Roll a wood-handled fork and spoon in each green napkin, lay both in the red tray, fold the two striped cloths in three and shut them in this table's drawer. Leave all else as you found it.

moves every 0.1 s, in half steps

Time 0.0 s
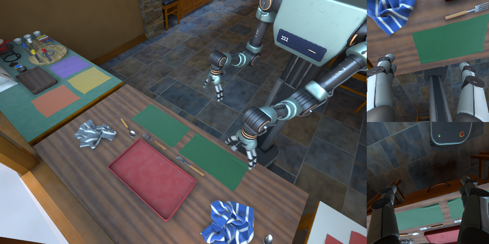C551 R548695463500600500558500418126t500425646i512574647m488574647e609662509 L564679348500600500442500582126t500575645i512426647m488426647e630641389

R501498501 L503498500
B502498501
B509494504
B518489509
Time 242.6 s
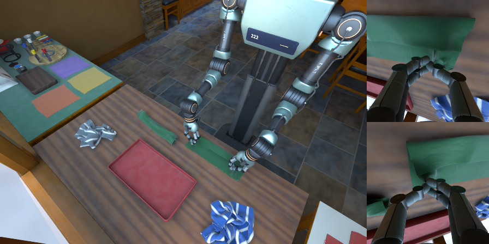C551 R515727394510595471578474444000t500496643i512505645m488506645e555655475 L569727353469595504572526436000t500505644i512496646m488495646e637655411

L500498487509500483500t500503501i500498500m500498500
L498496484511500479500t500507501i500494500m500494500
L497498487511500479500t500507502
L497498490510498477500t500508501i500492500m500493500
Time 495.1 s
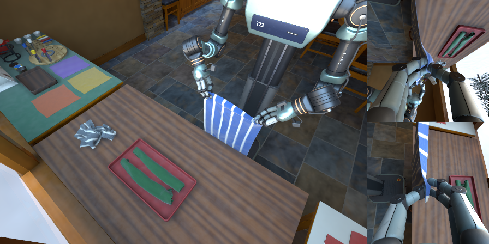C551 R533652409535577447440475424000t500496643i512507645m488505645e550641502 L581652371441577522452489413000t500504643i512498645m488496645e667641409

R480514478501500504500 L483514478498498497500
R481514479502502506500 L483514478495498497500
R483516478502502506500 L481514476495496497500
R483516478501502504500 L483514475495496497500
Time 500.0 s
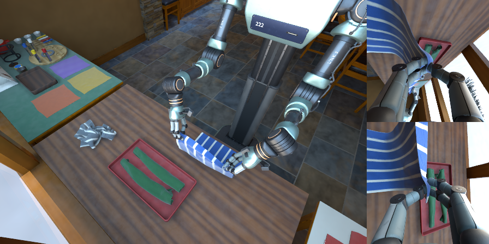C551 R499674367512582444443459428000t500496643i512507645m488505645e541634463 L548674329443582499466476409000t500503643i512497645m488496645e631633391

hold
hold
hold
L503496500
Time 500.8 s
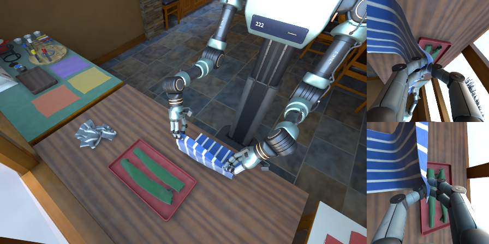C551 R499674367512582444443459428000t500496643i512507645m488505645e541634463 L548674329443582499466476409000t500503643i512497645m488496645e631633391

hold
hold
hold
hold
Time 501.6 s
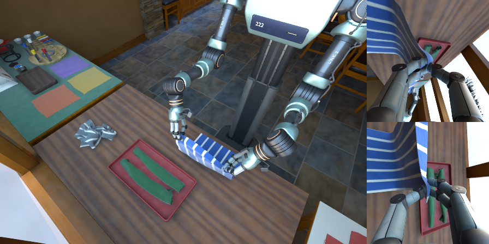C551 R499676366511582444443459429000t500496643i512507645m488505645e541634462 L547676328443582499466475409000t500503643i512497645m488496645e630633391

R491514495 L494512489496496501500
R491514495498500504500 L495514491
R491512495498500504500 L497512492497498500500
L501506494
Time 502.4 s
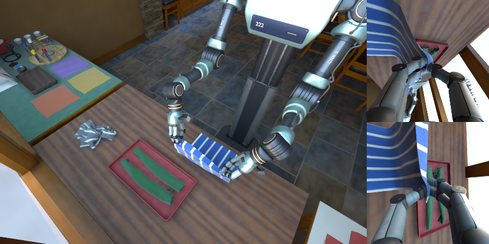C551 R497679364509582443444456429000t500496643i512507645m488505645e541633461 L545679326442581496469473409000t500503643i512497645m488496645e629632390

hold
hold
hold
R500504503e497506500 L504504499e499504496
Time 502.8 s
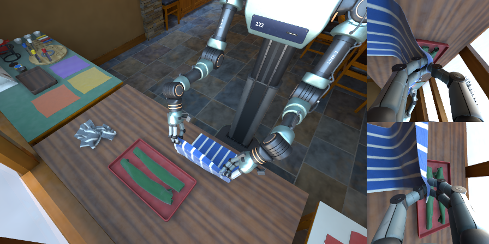C551 R497679364509582443444456429000t500496643i512507645m488505645e541633461 L545679326442581496469473409000t500503643i512497645m488496645e629632390

R500518503e497518500 L504518499e499518496
R498534504e497534500 L504534499e499532496
R498548504e497542500 L504548499e499542496
R498554504e497544500 L503552500e499544496
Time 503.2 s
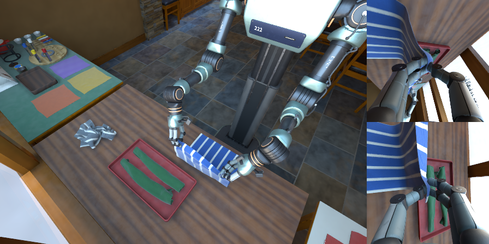C551 R497686364509582443444456429000t500496643i512507645m488505645e541639461 L545686326442581496469473409000t500503643i512497645m488496645e629638390

R501550504e497544500 L504550499e500544497
R501542504e497544500 L506542501e500542497
R501538504e497542500 L506538501e500542497
R499538506e497542500 L504538502e499542496
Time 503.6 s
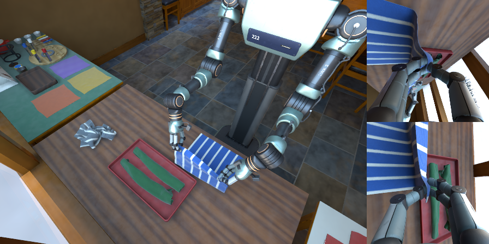C551 R497696364509582443444456429000t500496643i512507645m488505645e541648461 L545696325442581495469473409000t500503643i512497645m488496645e629648390

R498540504e497542500 L504540502e499542496
R498532504e497542500 L504532499e499540496
R500518503e497532500 L504520499e499532496
hold
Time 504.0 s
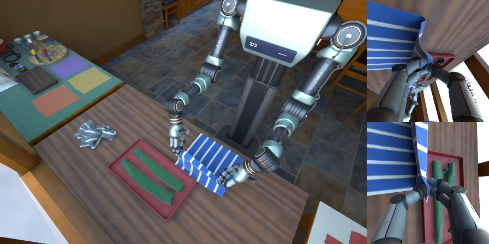C551 R497703364509582443444456429000t500496643i512507645m488505645e541656461 L545703326442582496469473409000t500503643i512497645m488496645e629656390

hold
R499498506
hold
hold
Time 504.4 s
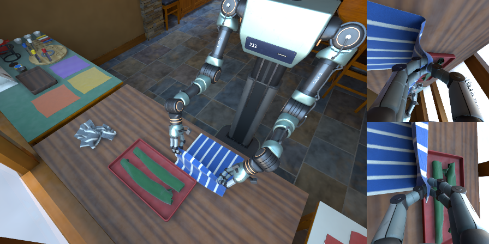C551 R497703364509581443444456429000t500496643i512507645m488505645e541657461 L545703326442581496469473409000t500503643i512497645m488496645e629656390

hold
hold
L506500501
R503510510498502504500 L509510505497498500500
R508522517497502505500 L514520512496496501500
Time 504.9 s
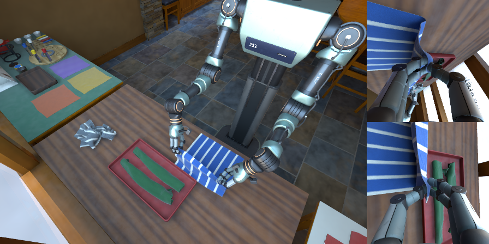C551 R497704364508581442444456430000t500496643i512507645m488505645e541657461 L545704326442581495469472409000t500503643i512497645m488496645e630657391

R512528521497502505500 L517528515494496502500
R509524521497502505500 L517526515494496502500
R508526519496504508500 L518526514493496501500
R509526518496504508500 L517524512493496501500
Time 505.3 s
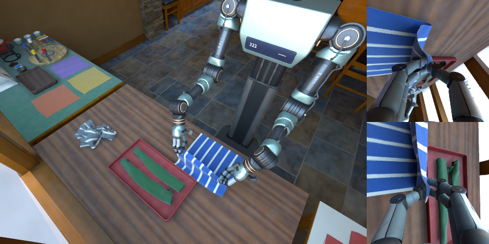C551 R499710367504580440445452432000t500496643i512507645m488505645e546660466 L548710329441580491471468410000t500503643i512497645m488496645e633660396

R509522518498502507500 L517522512494496502500
R509522521 L517522515494496502500
R509520521498502504500 L517520515
R509518521497502505500 L517520515496498501500
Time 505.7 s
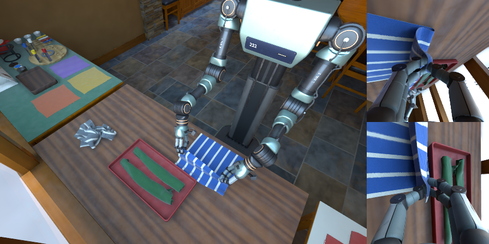C551 R502714370501579439446449433000t500496643i512507645m488505645e549662469 L550714332441579487473465410000t500503643i512497645m488496645e635662401

R512520521 L518520514496498501500
R510518520498502504500 L518518514496496501500
R510518520498502504500 L516516513496496501500
R508516519498502507500 L516516513496498501500
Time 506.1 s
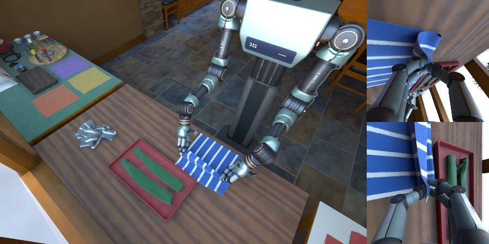C551 R504719373498578438447447434000t500496643i512507645m488505645e553663473 L552718335440578484475463411000t500503643i512497645m488496645e638663405

R508516519 L517516512496498501500
R508514517498502504500 L517514512496496501500
R508514517 L516514510
R507514515500502503500 L515514509497498500500
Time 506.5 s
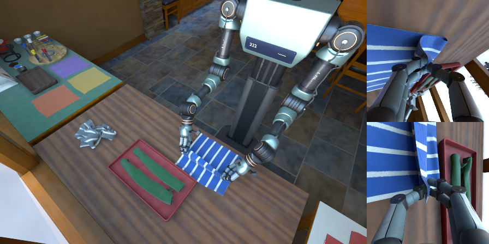C551 R506722376496577437448444435000t500496643i512507645m488505645e556664476 L555722338440578482476461411000t500503643i512497645m488496645e640664409

R505514516 L513514507
R505512516501502504500 L512514509498498497500
R504510515 L512512509
R506510513 L513510507
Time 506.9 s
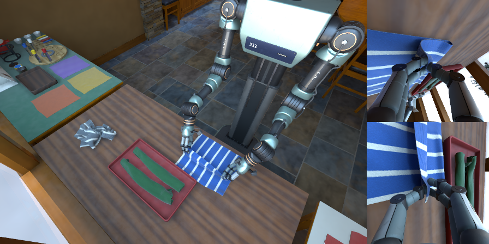C551 R508725378494578437448444436000t500496643i512507645m488505645e559665477 L556725339441578481476460412000t500503643i512497645m488496645e641665411

R506512513501500502500 L513510507499498498500
R503510513501502502500 L512510506
R503510513501502502500 L511510507499498498500
R501508512501502502500 L509508505496498498500
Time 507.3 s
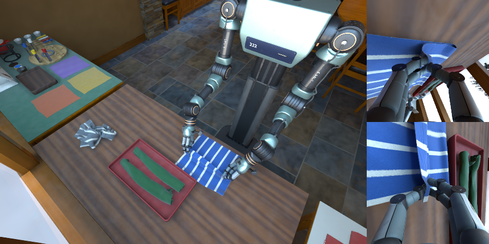C551 R509728379493578438448444436000t500496643i512507645m488505645e560665478 L557727341441578480476460412000t500503643i512497645m488496645e642665413

R500504510
L507500499499498498500
hold
hold
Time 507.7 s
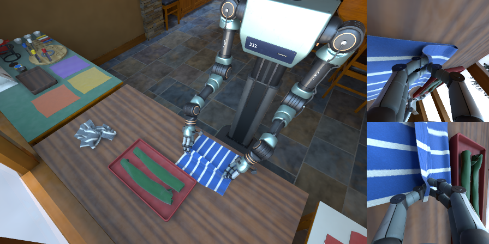C551 R509728380493578438448444436000t500496643i512507645m488505645e560665479 L558728342442579479477459412000t500503643i512497645m488496645e642665414

R495488504 L505488496
R493476501502500499500 L502476493503500500500
R490468497502498499500 L500468490
R489468496502498499500 L499468488503498500500
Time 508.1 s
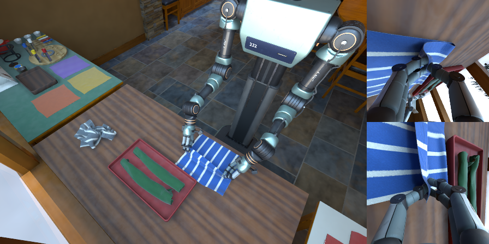C551 R509725379494579438448445435000t500496643i512507645m488505645e560665478 L557725341441579481476460411000t500503643i512497645m488496645e642665413

R489470496500500497500 L499470488504498499500
R488470494500500497500 L496470488
R487470493500498497500 L496468485503500500500
R487470493 L496470485503500500500
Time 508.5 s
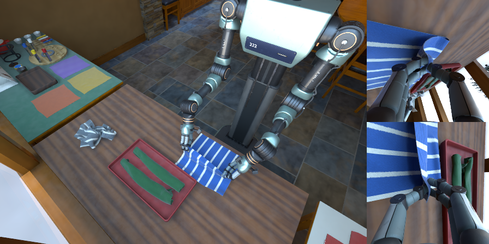C551 R507720377496579439447447434000t500496643i512507645m488505645e557665476 L556719339441579483477463410000t500503643i512497645m488496645e640664410

R487468493500500497500 L495470484504500499500
R485468491502500496500 L492470483504500499500
R483468488 L492468481504500499500
R482468486503500498500 L491468479
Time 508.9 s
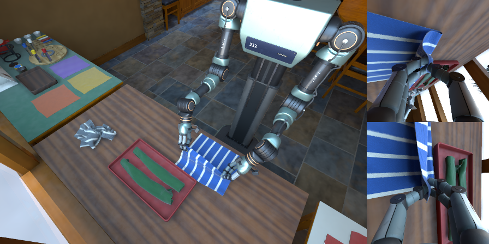C551 R505714374499579439446448433000t500496643i512507645m488505645e554664473 L553714336441580486476466409000t500503643i512497645m488496645e638663406

R482470486503500498500 L491468479503500498500
R480468485502498496500 L488468479503500498500
R479470483502498496500 L489470476504500499500
R479472483 L489472476504500499500
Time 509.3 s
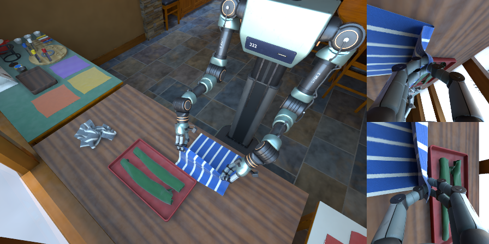C551 R501708370502580441445451432000t500496643i512507645m488505645e549661468 L550708332442581488475469408000t500503643i512497645m488496645e634661400

R480474485503500498500 L490476477503500498500
R480476485502500496500 L490476477503500498500
R482480486502500496500 L490480477503500498500
R482482486503500498500 L488482479
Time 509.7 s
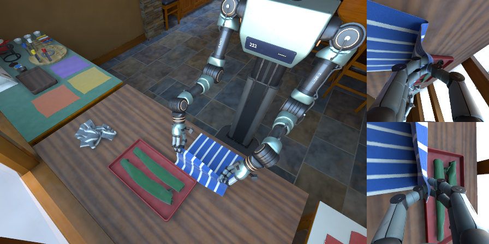C551 R498704366504581442444453431000t500496643i512507645m488505645e544659463 L547704327443582491474471408000t500503643i512497645m488496645e631658394

R480482485503500498500 L488484479503498498500
R479482483 L490482477503498498500
R480484485503500498500 L490484477503500498500
R480486485503500498500 L490486477503500498500
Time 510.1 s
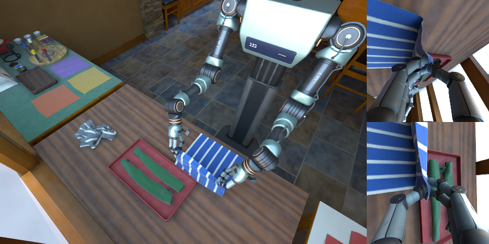C551 R495701362506582443444456430000t500496643i512507645m488505645e540655458 L543701323444583493473474407000t500503643i512497645m488496645e627655389

R482486486503500498500 L490486477503500498500
R483488488 L491488479504498499500
R484492490502500499500 L495492484503498498500
R487494493503500498500 L496494485503500498500
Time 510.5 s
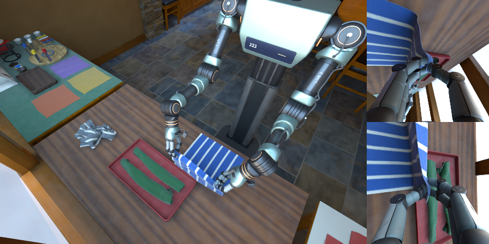C551 R492700358508583445443458429000t500496643i512507645m488505645e536651454 L540700320445583495473477406000t500503643i512497645m488496645e624651384

R488498494 L497496490
R490502497 L500502490
R492508499 L501510492
R494510502 L502510493
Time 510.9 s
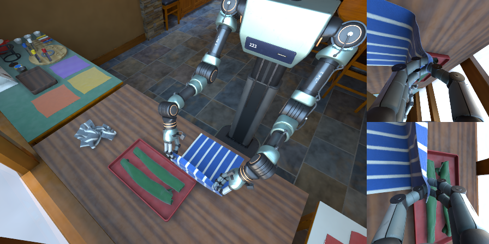C551 R490701356509584446443459428000t500496643i512507645m488505645e534649452 L539700318445584497472478406000t500503643i512497645m488496645e622648381

R495508504 L505506496
hold
L506498498
hold
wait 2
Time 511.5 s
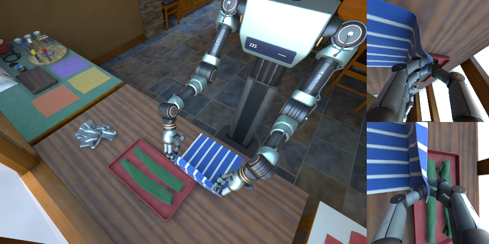C551 R490702356509584446443459428000t500496643i512507645m488505645e534649452 L539702318445584497472478406000t500503643i512497645m488496645e622648381

R499504508498502501500 L508506501498498501500
R503514513497502502500 L511514504497498502500
R507518515495500504500 L515518509494498502500
R508516517495500504500 L515516509494498502500
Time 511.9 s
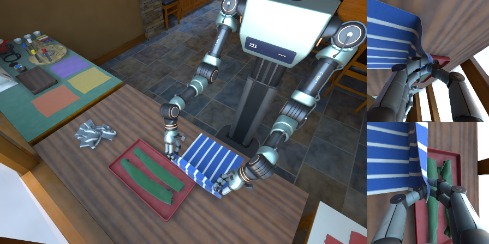C551 R491704357507583444443458429000t500496643i512507645m488505645e535651454 L540704319444583495473476407000t500503643i512497645m488496645e623650383

R506516518495500504500 L516518510495500504500
R506516518 L516516510497500502500
R506516518498502504500 L516516510496498501500
R508514517497502505500 L516514510494498502500
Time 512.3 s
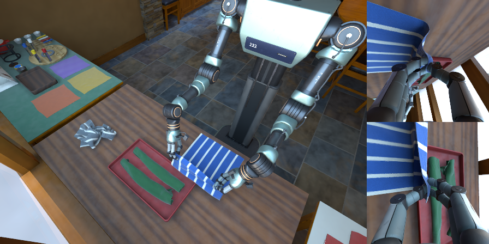C551 R493709360505581442444454431000t500496643i512507645m488505645e538654457 L542708321443582492474473407000t500503643i512497645m488496645e626653387

R509514518 L517512512494498502500
R510512520498502504500 L518510514496498501500
R509510521498502504500 L518510514496498501500
R510510523498502504500 L518512514496498501500
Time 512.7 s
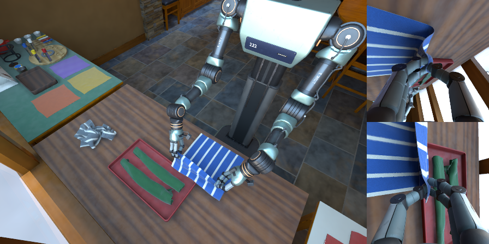C551 R495711362503581441445452432000t500496643i512507645m488505645e542657461 L544711324442581490474470408000t500503643i512497645m488496645e629656391

R510510523498500504500 L518512514496498501500
R512512521497500505500 L518510514494498499500
R512512521497502505500 L518512516494498499500
R510512523499502506500 L518510516496498501500
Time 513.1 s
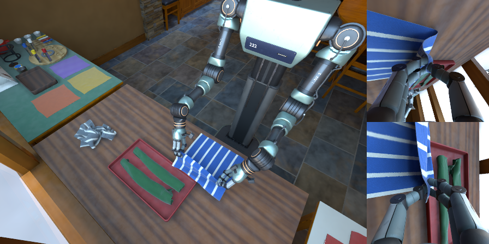C551 R498714366500579439446449433000t500496643i512507645m488505645e546660465 L547714328442580487475467409000t500503643i512497645m488496645e631659396

R510510523499502506500 L519512518496496501500
R511512524498502504500 L521512517496496501500
R514514524498502504500 L521512517496498501500
R514514524498502504500 L522514518496498501500
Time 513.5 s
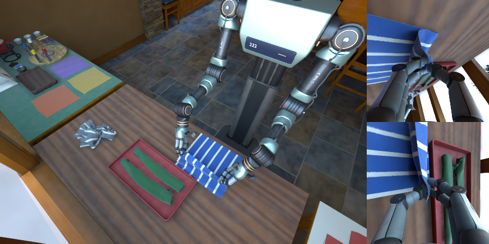C551 R501717370498579438447447434000t500496643i512507645m488505645e550662469 L550717331441579484476464410000t500503643i512497645m488496645e635661401

R514514524498502504500 L522514518496496501500
R511512524498502504500 L519514518496496501500
R511514524497502505500 L519514518496498501500
R511514524 L521512517496498501500
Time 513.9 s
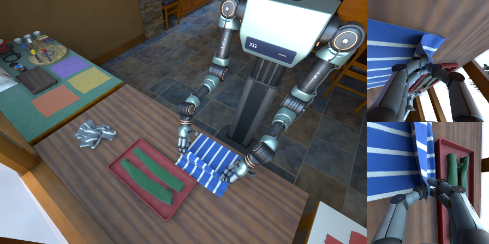C551 R504720374495577437448444436000t500496643i512507645m488505645e554664473 L553720335441578482478462410000t500503643i512497645m488496645e638663406

R513512523499500506500 L520510515496498501500
R512512521499502506500 L520512515496496501500
R510510520 L517510512
R508508519 L516510513498498501500
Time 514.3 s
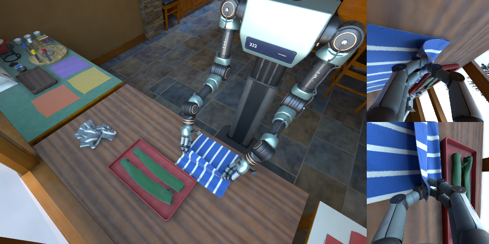C551 R507723377493577437448443436000t500496643i512507645m488505645e558665476 L555723338440577479480460411000t500503643i512497645m488496645e640665411

R506510518500500503500 L514508512
R506510518 L514510512497498500500
R508508517 L515508509
R508506517 L515508509
